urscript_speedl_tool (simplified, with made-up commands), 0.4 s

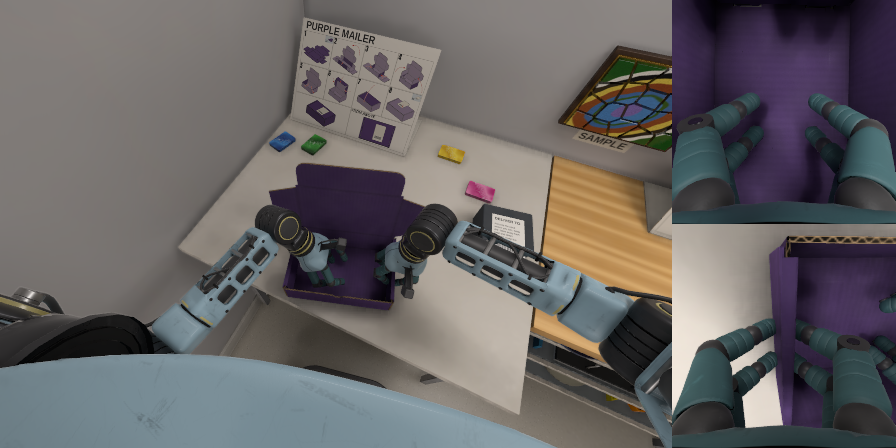R 128 652 256, -16 99 2, -98 -16 13, 5, tips 18 -13 128, 19 8 127, -19 8 127, -19 -13 128. L -2 669 275, 49 87 -6, -12 0 -99, 43, tips 19 30 131, 19 -30 131, -19 -29 131, -19 30 131. Base. Head 13 59. Camera 1516, 0 86 52, 100 0 0

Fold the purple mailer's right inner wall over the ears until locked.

right: speedl(in_tool([-0.003, -0.002, 0.007, 0.00, 0.00, 0.00]), a=5)
right: rq_move(255)
right: set_thumb([0.000, 0.009, -0.003])
right: set_index([-0.001, -0.013, -0.009])
right: set_middle([0.000, -0.014, -0.012])
right: set_ring([0.000, 0.013, -0.009])
left: speedl(in_tool([0.032, -0.002, -0.050, -0.01, 0.12, 0.00]), a=5)
left: rq_move(65)
left: set_thumb([0.000, 0.051, 0.000])
left: set_index([0.000, -0.052, 0.000])
left: set_middle([0.000, -0.075, -0.013])
left: set_ring([0.000, 0.075, -0.014])
set_base([0.000, 0.000, 0.000])
set_head([0.00, 0.00])
